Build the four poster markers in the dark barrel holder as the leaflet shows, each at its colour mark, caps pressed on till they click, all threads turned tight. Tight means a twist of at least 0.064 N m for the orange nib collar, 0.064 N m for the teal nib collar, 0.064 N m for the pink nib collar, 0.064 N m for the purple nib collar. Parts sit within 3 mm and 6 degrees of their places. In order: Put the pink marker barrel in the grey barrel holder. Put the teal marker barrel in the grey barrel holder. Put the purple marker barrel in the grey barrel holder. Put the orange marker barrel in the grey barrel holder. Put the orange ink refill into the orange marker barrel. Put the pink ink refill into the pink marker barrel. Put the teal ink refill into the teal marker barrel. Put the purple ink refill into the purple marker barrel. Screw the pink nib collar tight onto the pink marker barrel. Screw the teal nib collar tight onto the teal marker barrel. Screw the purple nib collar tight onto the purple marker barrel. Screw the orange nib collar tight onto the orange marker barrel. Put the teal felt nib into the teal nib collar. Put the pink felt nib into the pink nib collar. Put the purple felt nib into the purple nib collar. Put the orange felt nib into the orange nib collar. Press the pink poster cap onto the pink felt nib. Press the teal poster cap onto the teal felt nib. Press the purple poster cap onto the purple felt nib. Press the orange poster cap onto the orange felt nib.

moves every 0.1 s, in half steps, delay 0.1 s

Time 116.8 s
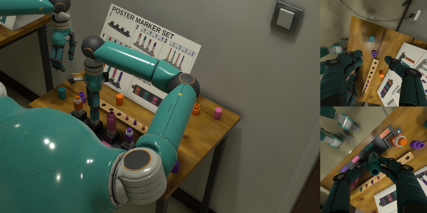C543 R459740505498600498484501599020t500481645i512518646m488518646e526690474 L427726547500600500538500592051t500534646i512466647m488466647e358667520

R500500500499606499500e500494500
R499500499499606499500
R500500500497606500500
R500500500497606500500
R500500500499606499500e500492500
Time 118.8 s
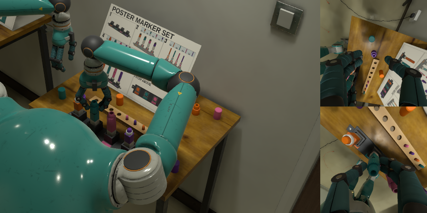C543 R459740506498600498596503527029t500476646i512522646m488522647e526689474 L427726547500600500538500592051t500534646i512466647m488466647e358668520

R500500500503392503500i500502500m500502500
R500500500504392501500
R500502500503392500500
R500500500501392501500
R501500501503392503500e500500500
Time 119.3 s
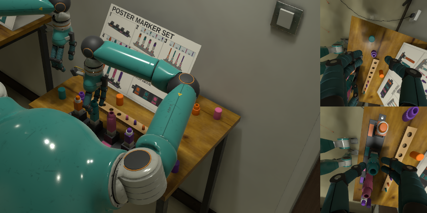C543 R459740505498600498527503596034t500474646i512525647m488525647e526690474 L427726547500600500538500592051t500534646i512466647m488466647e358668520

R501500501504392501500
R500500500504394501500
R500500500501392501500
R500500500501390501500
R500500500503394500500e500498500
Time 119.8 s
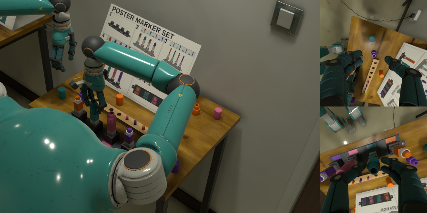C543 R459740506497600498431500572034t500474646i512525647m488525647e526691474 L427726547500600500538500592051t500534646i512466647m488466647e358667520

R500500500503394500500
R500500500501392501500
R500500500503392503500
R500500500504392501500e500498500
R500500500503390500500
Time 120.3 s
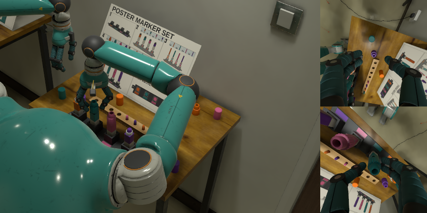C543 R459740506497600498402497479034t500474646i512525647m488525647e526692474 L427726547500600500538500592051t500534646i512466647m488466647e358667520

R499500501503392500500
R499500501503392503500
R500500500503392503500
R500500500503392500500e500496500
R500500500503396500500
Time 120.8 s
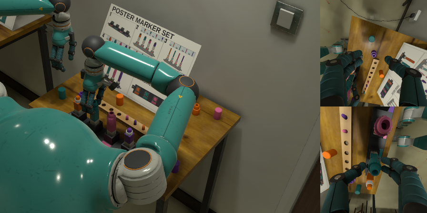C543 R459740506497600498469497405034t500474646i512525647m488525647e526692474 L428726547500600500538500592051t500534646i512466647m488466647e358667520

R500500500501410501500
R500500500501430501500
R500500500501460501500
hold
hold
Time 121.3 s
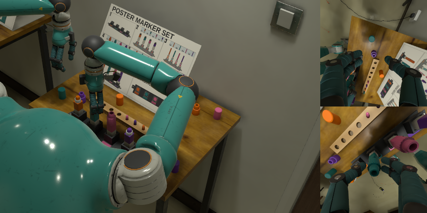C543 R459740506497600498531499405034t500474646i512525647m488525647e526692474 L427726547500600500538500592051t500534646i512466647m488466647e358667520

R500500500500504500500t500504500i500496500m500496500
R500500500500506500500t500505500i500495500m500495500
R500500500500514500500t500505500i500495500m500495500
R500500500500526500500t500505500i500495500m500495500
R500500500499548499500t500501500i500495500m500495500
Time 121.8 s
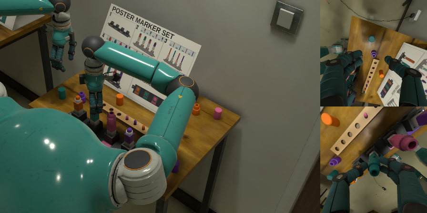C543 R459740506497600498523499403025t500479646i512520647m488521647e526693474 L427726547500600500538500592051t500534646i512466647m488466647e358667520

R500500500499570499500i500495500m500499500e500492500
R500500500499588499500t500506498i500497499m500496498
R500500500497600500500t500512496i500495498m500493497
R500502500496604499500t500515494i500492496m500490496
R501500501496604499500
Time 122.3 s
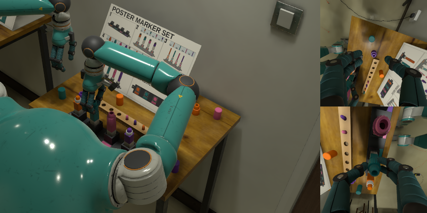C543 R459740506497600498448497415021t500481645i512518647m488519647e526692474 L427726547500600500538500592051t500534646i512466647m488466647e358667520

R500500500499606499500i500491497m500489497e500492500
R500500500499606499500t500512496
R500500500497606500500
R500500500496606499500
R500500500496608499500e500494500
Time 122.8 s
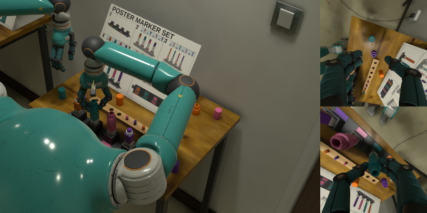C543 R459740506497600498400497498021t500481645i512518646m488519647e526692474 L427726547500600500538500592051t500534646i512466647m488466647e358667520

R500500500499606499500
R501500499499606499500
R501500499496606499500
R500500500496608499500
R499500499497606500500e500494500
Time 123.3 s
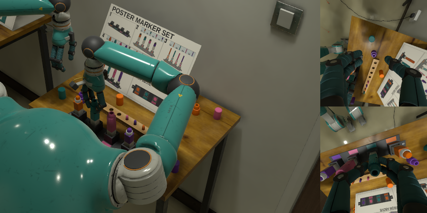C543 R459740505498600498446501584021t500481645i512518646m488519647e526691474 L427726547500600500538500592051t500534646i512466647m488466647e358667520

R500500500499606499500
R500500500499606499500
R500500500497606500500
R500500500497606500500e500494500
R500500500496606499500
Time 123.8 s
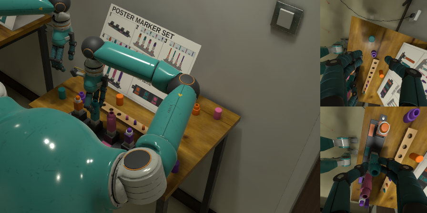C543 R459741505497600498544503590021t500481645i512518646m488519647e526691474 L427726547500600500538500592051t500534646i512466647m488466647e358667520

R497500500497606500500
R497502500499606499500
R500502500497604497500e500492500
R500500500497588500500
R500500500497570500500
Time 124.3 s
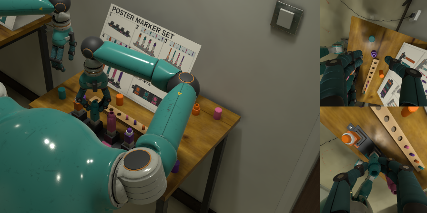C543 R459741505498600498599502514021t500481645i512518646m488519647e526689474 L427727547499600500538500592051t500534646i512466647m488466647e358667520

R500500500500540500500
R500500500500512500500
hold
hold
R500500500500498500500t500507498i500495499m500494499
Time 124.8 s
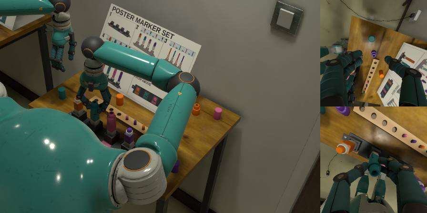C543 R459741505498600498599502489021t500481645i512518646m488519647e526689474 L427726547500600500538500592051t500534646i512466647m488466647e358668520

R500500500500496500500t500499500i500499500m500499500
R500500500500494500500t500499500i500501500m500501500
R500500500500488500500t500498500i500503500m500503500
R500500500501462501500t500497500i500504500m500504500
R500500500501434501500t500495500i500506500m500505500
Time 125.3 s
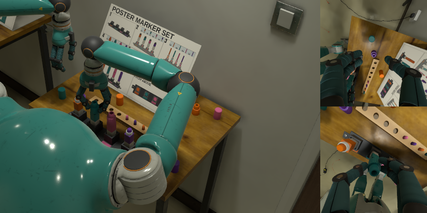C543 R459741505498600498600502498026t500478646i512520647m488521647e526689474 L427726547500600500538500592051t500534646i512466647m488466647e358668520

R500500500503412500500
R500500500504398501500e500498500
R500500500503394503500
R503500500501394501500
R500502500503392500500
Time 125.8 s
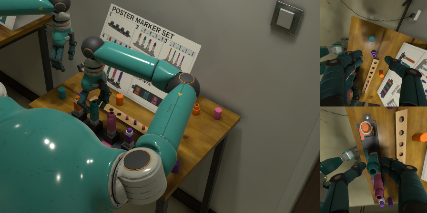C543 R459741505497600498564503577035t500474646i512525647m488526647e526690474 L427726547500600500538500592051t500534646i512466647m488466647e358667520

R500500500504392501500
R500500500503392503500e500498500
R501500501501392501500
R500500500503392500500
R500500500503392500500
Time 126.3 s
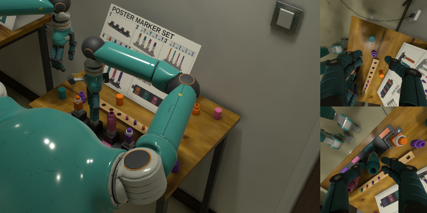C543 R459741506498600498466501594035t500473646i512525647m488526647e526690474 L427726547500600500538500592051t500534646i512466647m488466647e358667520

R500500500501392501500
R500500500501392501500
R500500500503394503500e504498499
R500500500504392501500
R501500501503392500500
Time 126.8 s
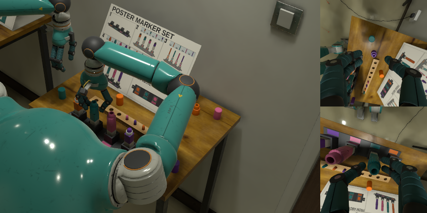C543 R459741505497600498402498520035t500473646i512525647m488526647e526691474 L427726547499600500538500592051t500534646i512466647m488466647e358667520

R499500501501392501500
R500500500501394501500
R500500500504392501500e500496500
R499500501504392501500
R500500500503392500500
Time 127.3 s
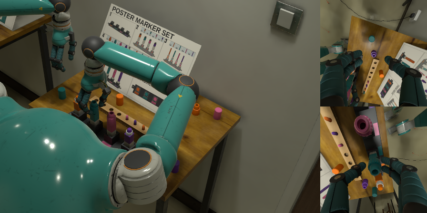C543 R459741506497600498433497426035t500473646i512525647m488526647e526692474 L428726547500600500538500592051t500534646i512466647m488466647e358667520

R500500500501394501500
R500500500503396503500
R499500499503410503500
R499500499503432500500
R500500500501462499500e500492500
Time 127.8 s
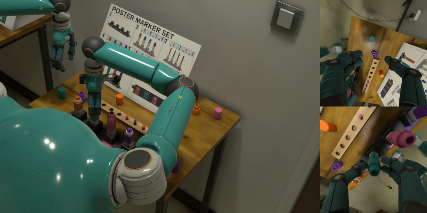C543 R459741506497600498519499402035t500473646i512525647m488526647e526693474 L427726547500600500538500592051t500534646i512466647m488466647e358667520

R500500500500488500500
hold
R500500500500500500500
Rt500505500i500496500m500495500
R500500500500502500500t500506500i500495500m500494500
R500500500500506500500t500506500i500495500m500494500
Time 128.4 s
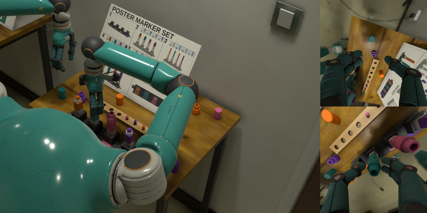C543 R459741506498600498530499405033t500474646i512524647m488525647e526692474 L427726547500600500538500592051t500534646i512466647m488466647e358667520

R500500500500514500500t500506500i500495500m500494500
R500500500500526500500t500506500i500495500m500494500
R500500500499548499500t500500499i500495500m500499499
R501502501497570500500t500505498i500498499m500496498
R500502500497582500500t500510496i500495498m500492497
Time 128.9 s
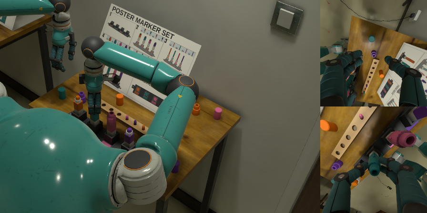C543 R459741506498600498508498400023t500480646i512519647m488519648e526692474 L427726547500600500538500592051t500534646i512466647m488466647e358667520

R500500500499590499500t500514495i500493497m500490497
R500500500499592499500t500514495i500491497m500489497e500492500
R500500500497594500500m500488496
R500500500497594500500i500490497
R500500500496594499500
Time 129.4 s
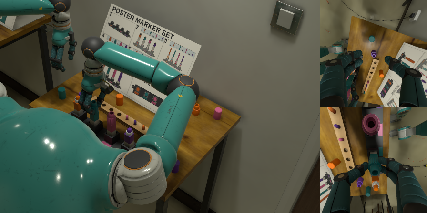C543 R459741506497600498431497428020t500481645i512518647m488519647e526692474 L427726547500600500538500592051t500534646i512466647m488466647e358667519

R500500500497594497500
R500500500499594499500e500494500
R500500500499592499500
R501500499497594500500
R500500500497594500500
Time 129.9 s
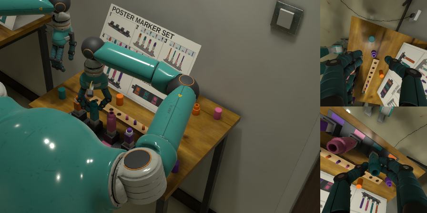C543 R459741506498600498400498509020t500481645i512518647m488519647e526691474 L427726547500600500538500592051t500534646i512466647m488466647e358667520

R500500500497594500500e499494501
R500500500499594499500
R500500500499590499500
R500500500497572500500
R500500500497556500500
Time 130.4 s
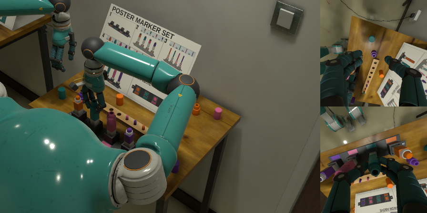C543 R459741505498600499445500583020t500481645i512518647m488519647e526691474 L427726547500600500538500592051t500534646i512466647m488466647e358668520

R500500500499550499500
R500500500499548499500
R500500500500548500500
R500500500500548500500e500494500
R500500500497548500500
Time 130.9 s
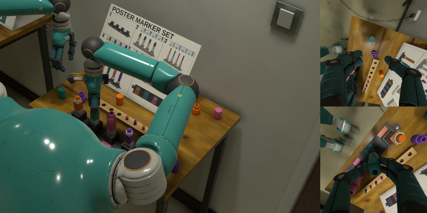C543 R459741505498600498491501600020t500481645i512518647m488519647e526691474 L427726547500600500538500592051t500534646i512466647m488466647e358668520

R500500500497546500500
R500500500500534500500
R500500500500482500500
hold
hold
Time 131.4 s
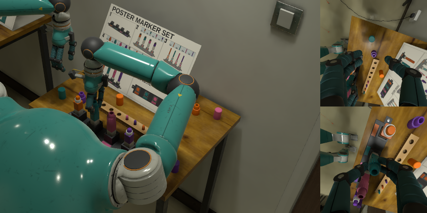C543 R459741505498600498514502599020t500481646i512517647m488518647e526691474 L427726547500600500538500592051t500534646i512466647m488466647e358667520

R500500500
hold
Rt500507498i500495499m500495499 L506510497
R500498500t500499500i500499500m500499500 L518530493
Rt500498500i500501500m500501500 L531552488
Rt500498500i500503500m500503500 L542570485
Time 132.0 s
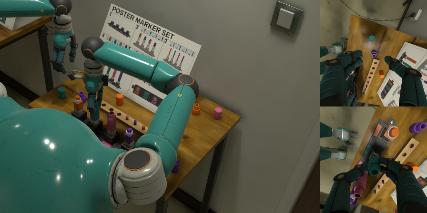C543 R459741505498600498510503599022t500480646i512518647m488519647e526691474 L429729546499600500538500592051t500534646i512466647m488466647e360668520

R500490500t500497500i500504500m500504500 L545576485
R500472500t500493500i500509500m500508500 L541568487
R503454500500496500500t500487499i500514499m500513499 L532556490500500497500
R504440499501490499500 L523542491e521510510
R527446504501470499500i500507500m500507500 L514526494
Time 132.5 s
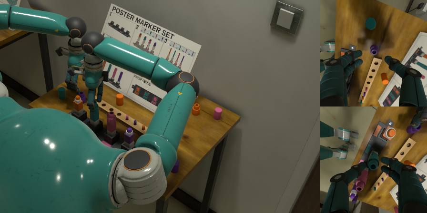C543 R459735505498600498509503600039t500471646i512527647m488527647e526688474 L440748542500600500538500592051t500534646i512466647m488466647e369675526

R565472513500442497500t500498500e541472481 L506510497
R598494520500424497500i500501500e563472470 L503502500
R613506521503418497500e572490464
R616514521503420497500 L500500500
R616518521503422497500
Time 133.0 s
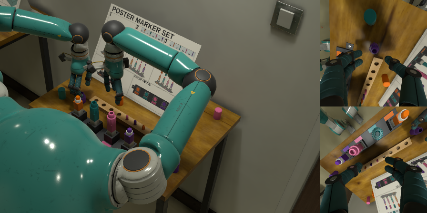C543 R479729509501600499456501590052t500465645i512534647m488534647e538682468 L442751542500600500538500592051t500534646i512466647m488466647e371675527

R619522521501418496500
R620522523503416497500
R620526523503412497500
R613528521504412499500
R609528523504412499500e541512459
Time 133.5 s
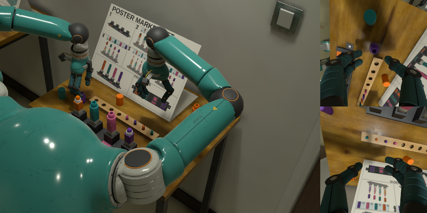C543 R512735515502600502405501532052t500465645i512534646m488534647e556687456 L442751542500600500538500592051t500534646i512466647m488466647e371674527

R601528523504412499500e528508471
R591530524503412500500e520514477
R582532527503414500500e511516486
R571534533503418500500
R558538543503424500500
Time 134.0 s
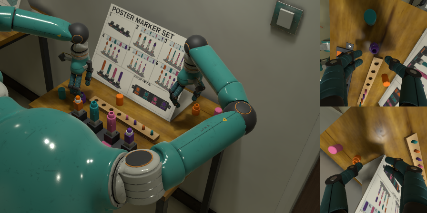C543 R539743521497600505412500452052t500465645i512534646m488534647e563691448 L442751542500600500538500592051t500534646i512466647m488466647e371675527

R542534549503442500500
R523528545
R509516531501494499500
R500506514
hold
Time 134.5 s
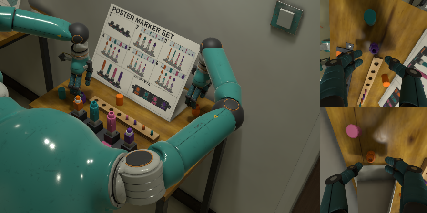C543 R549751532494600504439500421052t500465645i512534646m488534647e556696456 L442751542500600500538500592051t500534646i512466647m488466647e371675527

R500500500
hold
L497510503t500495500i500505500m500506500
L490530507499500501500
L489544509t500495500i500506500m500506500
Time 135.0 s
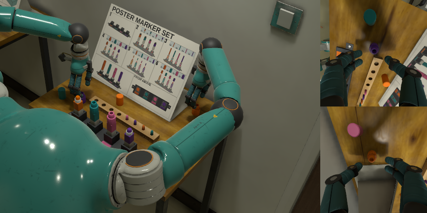C543 R549751533495600505439500421052t500465645i512534646m488534647e556696456 L442752542500600500538500592049t500534646i512467647m488467647e371675527

L493548507t500495500i500506500m500506500
L497540503t500495500i500506500m500506500
L500526500t500495500i500506500m500506500
L500514500t500495500i500506500m500507500
Lt500495500i500506500m500507500
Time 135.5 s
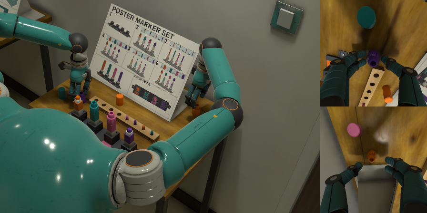C543 R549751533495600505439500421052t500465645i512534646m488534647e556696456 L440763543500600499538501592032t500526646i512476647m488477647e372680528

Lt500495500i500506500m500507500
L500500500t500497500i500506500m500504500
Lt500499500i500501500m500503499
Lt500494497i500504498m500506497
Lt500488496i500507497m500509496
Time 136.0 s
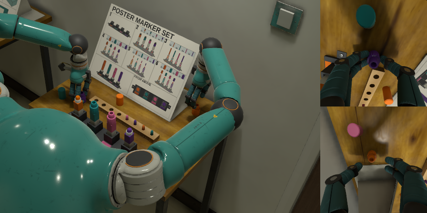C543 R549751533495600505439500421052t500465645i512534646m488534647e556696456 L440763543500600500538500592023t500522646i512482647m488482648e372680528

Lt500485494i500510496m500511496
Lt500486495
L503484497500498500500m500511496
L511456494500494500500t500491497i500506498m500508497
L531432483500488500500
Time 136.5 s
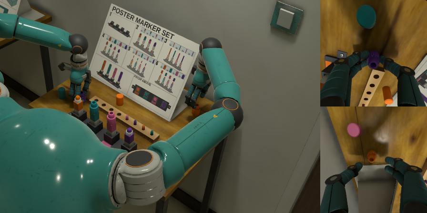C543 R549751533495600505439500421052t500465645i512534646m488534647e556696456 L440762543500600500538501593021t500521645i512483646m488483647e371680528

R500500500 L556422463500482500500
L576424448500478500500e555462506
L583432438500476500500e572462506
L585436430500476500500e578464503
L583444421500476500500
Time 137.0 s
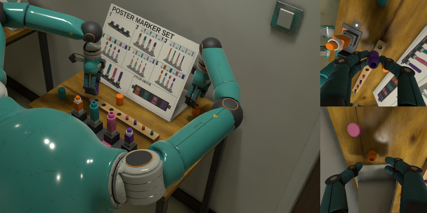C543 R549751533495600505439500421052t500465645i512534646m488534647e556695456 L456742532500600500521500598021t500521645i512482646m488483647e383671529

L578454417500476500500i500507498m500508498
L575460411499478499500
L568468404499478499500
L562478396499478501500e585468476
L553492395500482500500t500490497m500509497
